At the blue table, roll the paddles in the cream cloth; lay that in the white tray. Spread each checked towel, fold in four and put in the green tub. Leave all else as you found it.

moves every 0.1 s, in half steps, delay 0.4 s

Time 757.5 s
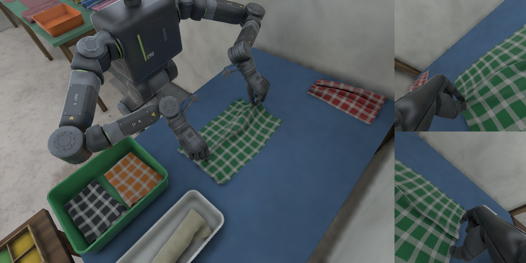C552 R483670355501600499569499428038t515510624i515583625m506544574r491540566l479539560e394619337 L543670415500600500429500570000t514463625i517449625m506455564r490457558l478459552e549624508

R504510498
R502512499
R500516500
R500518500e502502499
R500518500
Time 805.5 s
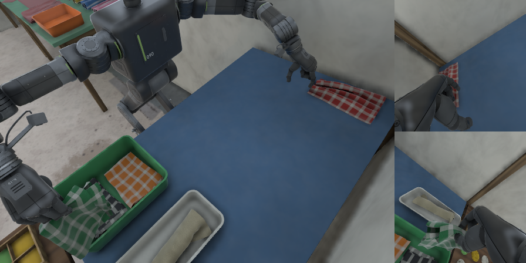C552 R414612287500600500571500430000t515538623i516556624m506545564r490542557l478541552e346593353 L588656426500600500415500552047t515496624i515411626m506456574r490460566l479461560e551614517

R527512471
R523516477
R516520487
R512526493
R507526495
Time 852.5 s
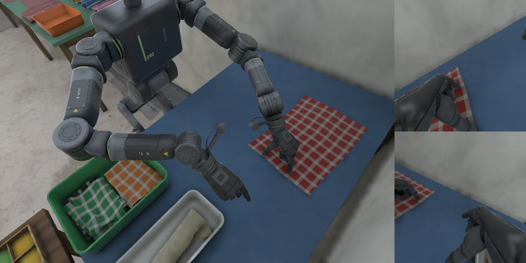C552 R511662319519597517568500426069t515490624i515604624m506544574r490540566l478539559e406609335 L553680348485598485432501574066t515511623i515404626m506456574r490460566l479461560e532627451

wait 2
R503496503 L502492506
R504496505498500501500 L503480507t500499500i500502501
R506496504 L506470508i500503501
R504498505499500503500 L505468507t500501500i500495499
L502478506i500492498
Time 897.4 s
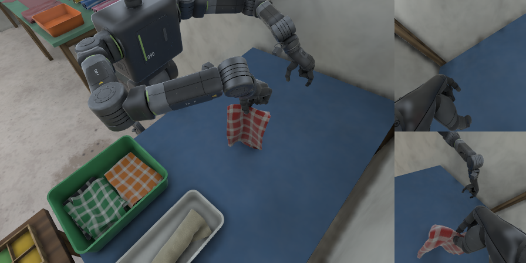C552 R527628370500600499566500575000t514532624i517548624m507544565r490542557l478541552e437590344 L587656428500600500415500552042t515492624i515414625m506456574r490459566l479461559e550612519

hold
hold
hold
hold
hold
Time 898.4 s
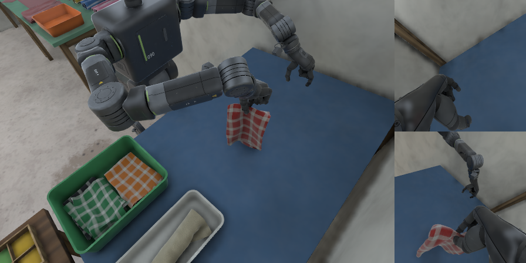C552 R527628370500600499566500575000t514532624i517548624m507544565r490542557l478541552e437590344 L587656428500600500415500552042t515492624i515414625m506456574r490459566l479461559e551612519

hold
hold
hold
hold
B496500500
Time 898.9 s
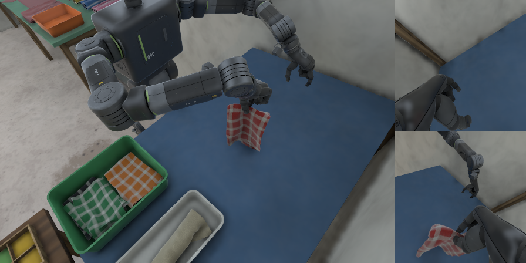C552 R527628370500600499566500575000t514532624i517548624m507544565r490542557l478541552e437590344 L587656428500600500415500552042t515492624i515414625m506456574r490459566l479461559e551612519

B486500500
B471500500
B457500500
R488490507 B446500500
B440500499
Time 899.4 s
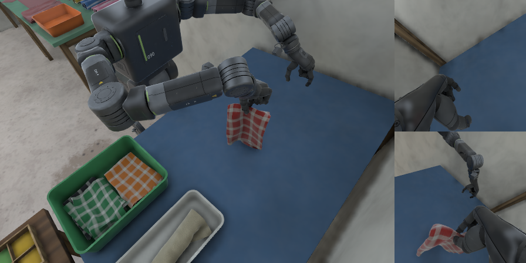C552 R527628370500600500566500575000t514532624i517548624m507544565r490542557l478541552e436590345 L587657428500600500415500552042t515492624i515414625m506456574r490459566l479461559e549612521

B436500499
L500502496 B437500500
B441500500
B449500500
B459500499
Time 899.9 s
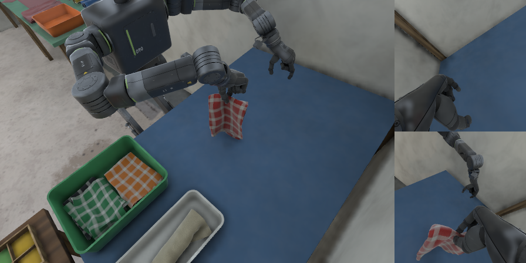C552 R507627387500600499566500575000t514532624i517548624m507544565r490542557l478541552e415590363 L567656446500600499415501552042t515492624i515414625m506456574r490459566l479461559e529612539

B472500500
B486500500
hold
hold
hold
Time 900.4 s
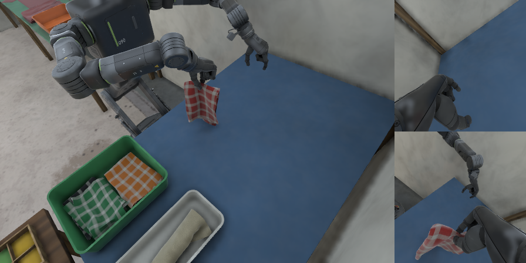C552 R487627405500600499566500575000t514532624i517548624m507544565r490542557l478541552e397590379 L547656463500600499415501553042t515492624i515414625m506456574r490459566l479461559e511612554

hold
hold
hold
hold
hold
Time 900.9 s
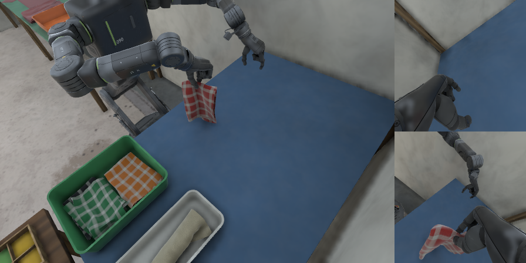C552 R487628405500600500566500575000t514532624i517548624m507544565r490542557l478541552e396590380 L547657463500600500415500553042t515492624i515414625m506456574r490459566l479461559e510612555

hold
hold
hold
hold
hold
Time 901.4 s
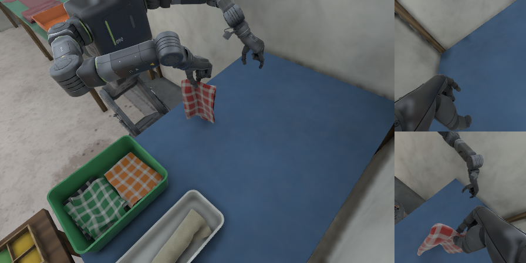C552 R486628406500600499566500575000t514532624i517548624m507544565r490542557l478541552e396590380 L546656464500600500415500552042t515492624i515414625m506456574r490459566l479461559e510612555

hold
hold
hold
hold
hold
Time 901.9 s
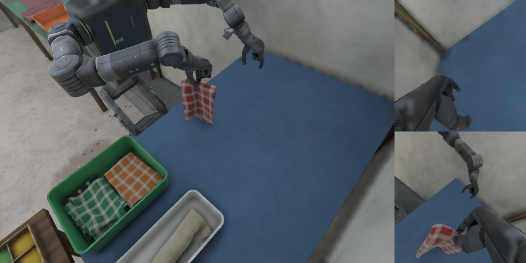C552 R486628406500600499566500575000t514532624i517548624m507544565r490542557l478541552e396590380 L546656464500600500415500552042t515492624i515414625m506456574r490459566l479461559e510612555

hold
hold
hold
hold
hold
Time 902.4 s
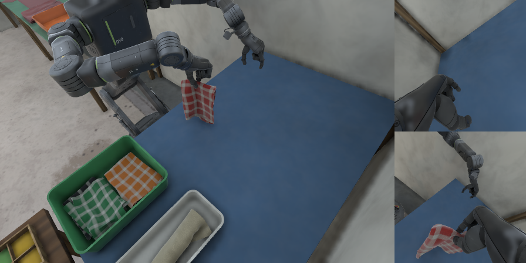C552 R486628406500600499566500575000t514532624i517548624m507544565r490542557l478541552e396590380 L546656464500600500415500552042t515492624i515414625m506456574r490459566l479461559e510612555

hold
hold
hold
hold
hold
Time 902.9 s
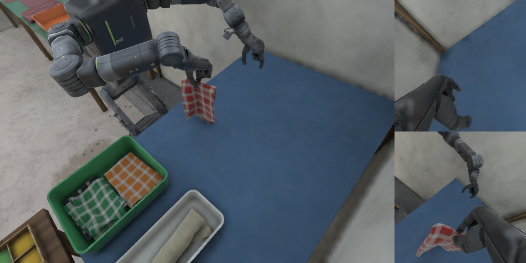C552 R486628406500600499566500575000t514532624i517548624m507544565r490542557l478541552e396590380 L546656464500600500415500552042t515492624i515414625m506456574r490459566l479461559e510612555

hold
hold
R490496498500502500500
R481494495500506500500
R464492491500512500500
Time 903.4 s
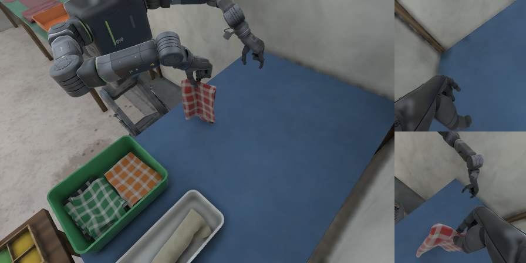C552 R486628406500600499566500575000t514532624i517548624m507544565r490542557l478541552e396590380 L546656464500600500415500552042t515492624i515414625m506456574r490459566l479461559e510612555

R452490488500518500500
R437486485500522500500
R432484483500524500500
R423484482501528502500
R423484480501530502500e412480480
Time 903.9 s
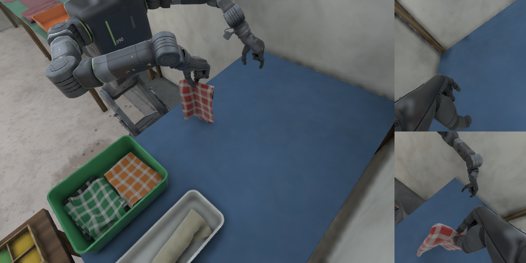C552 R482627405500600499570501571000t514532624i517548624m507544565r490542557l478541552e390589377 L546656464500600500415500552042t515492624i515414625m506456574r490459566l479461559e510612555

R423484482501530502500
R427484485501530502500
R428486489499530503500
R432484491499530503500
R430484494499532503500
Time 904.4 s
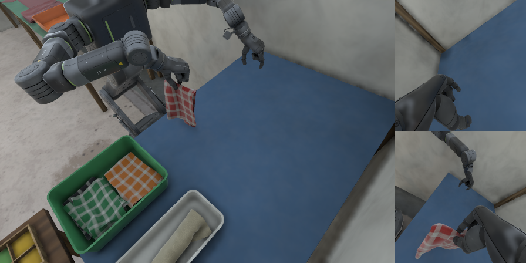C552 R466624401499600499584501554000t514532624i517548624m507544565r490542557l478541552e369586371 L546656464500600500415500552042t515492624i515414625m506456574r490459566l479461559e510612555

R429484497499536503500
R428484497500538504500
R428484497500538504500
R427486496500540504500
R427488496500540504500
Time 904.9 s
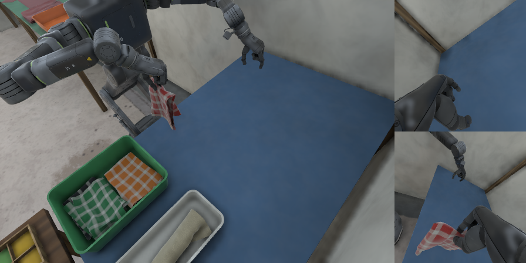C552 R449621398498600499595502530000t514532624i517548624m507544565r490542557l478541552e351584371 L546656464500600500415500552042t515492624i515414625m506456574r490459566l479461559e510612555

R427490491500540504500
R428492489500538504500
R427494485500538504500
R426496483502538504500
R424498479502538504500
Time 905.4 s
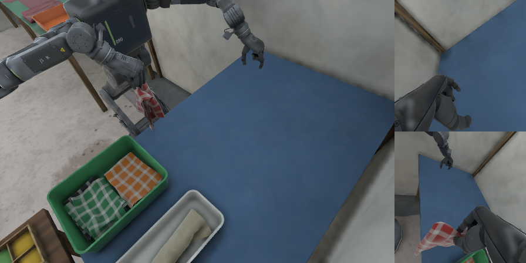C552 R431618397495600500600505497000t514533624i517548624m507544565r490542557l478541552e334584374 L546656464500600500415500552042t515492624i515414625m506456574r490459566l479461559e510612555

R423498476502538506500
R424498473500538506500
R428498471502536506500
R434498467502530504500
R441500462502526504500
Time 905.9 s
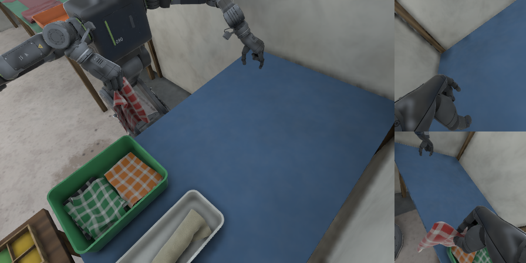C552 R413617393493600503593508465000t514533624i517548624m507544565r490542557l478541552e319588380 L546656464500600500415500552042t515492624i515414625m506456574r490459566l479461559e510612555

R446502458502524504500
R451504455502520506500
R452506453502518506500
R455508454502516504500
R459510458501512502500e475520523
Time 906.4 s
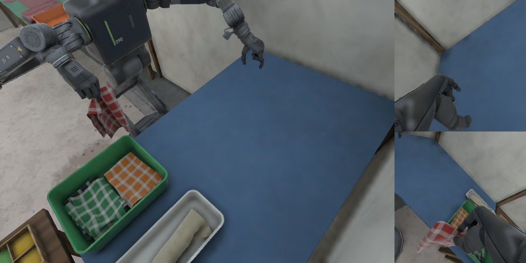C552 R396617385491599507580512442000t514533624i517548624m507544565r490542557l478541552e306594388 L546656464500600500415500552042t515492624i515414625m506456574r490459566l479461559e510612555

R468512464501508502500e481518517
R478512472502504504500e489512511
R486510477502502504500e496506506
R493508483
R497506488501500502500
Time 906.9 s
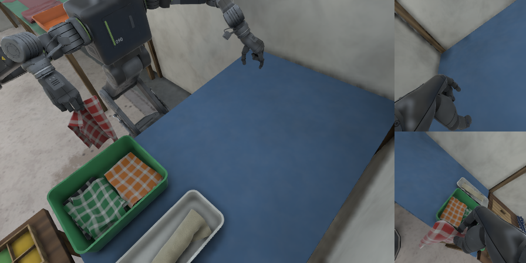C552 R385620375490599511572515432000t514533624i517548624m507544565r490542557l478541552e300598394 L546656464500600500415500552042t515492624i515414625m506456574r490459566l479461559e510613555

R500502494
hold
hold
hold
hold
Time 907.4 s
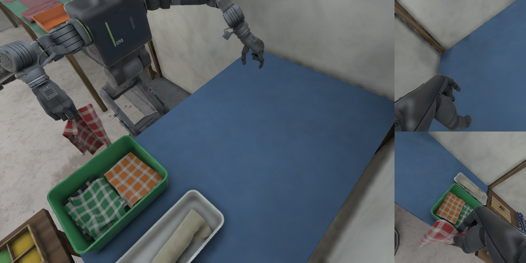C552 R382622370488598512570517431000t514533624i517548624m507544565r490542557l478541552e299599394 L546656464500600500415500552042t515492624i515414625m506456574r490459566l479461559e510613555

hold
R503498503
hold
hold
hold
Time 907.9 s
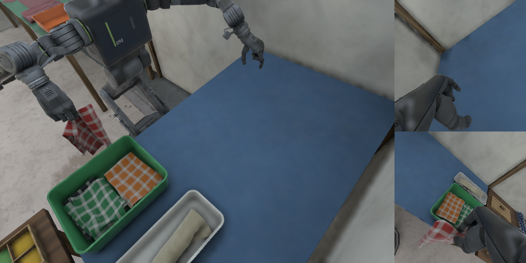C552 R382622370488598512570517431000t514533624i517548624m507544565r490542557l478541552e299599394 L546656464500600500415500552042t515492624i515414625m506456574r490459566l479461559e510613555

hold
hold
hold
hold
hold
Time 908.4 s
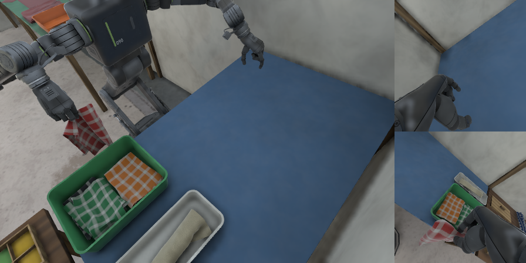C552 R383622370488598512570517431000t514533624i517548624m507544565r490542557l478541552e300599394 L546656464500600500415500552042t515492624i515414625m506456574r490459566l479461559e510613555

hold
hold
hold
hold
hold
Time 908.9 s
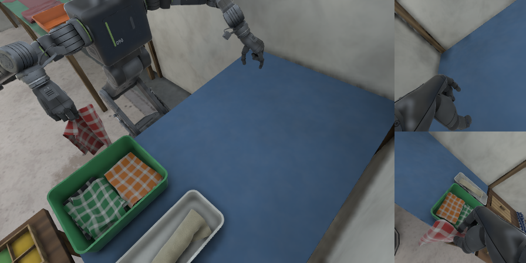C552 R383622370488598512570517431000t514533624i517548624m507544565r490542557l478541552e300599394 L546656464500600500415500552042t515492624i515414625m506456574r490459566l479461559e510613555

hold
hold
hold
hold
hold
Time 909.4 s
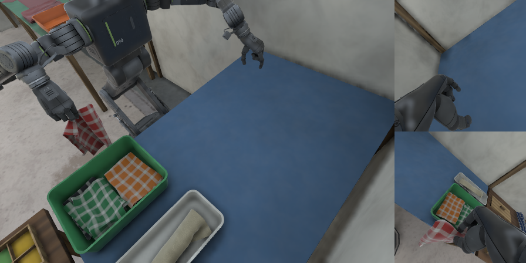C552 R383622370488598512570517431000t514533624i517548624m507544565r490542557l478541552e300599394 L546656464500600500415500552042t515492624i515414625m506456574r490459566l479461559e510613555

hold
hold
hold
hold
hold
